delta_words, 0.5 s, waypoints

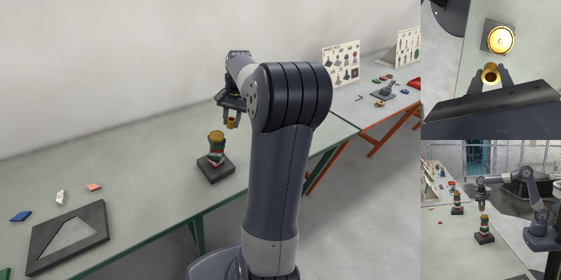R 80 449 545, -2 100 -6, -90 0 44, 35. Base. Camera 705, 0 71 71, 100 0 0

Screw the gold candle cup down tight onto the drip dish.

R left 53 up 20 near 28 tipaway 3 ccw 21 tipright 1 close 35 B500500500
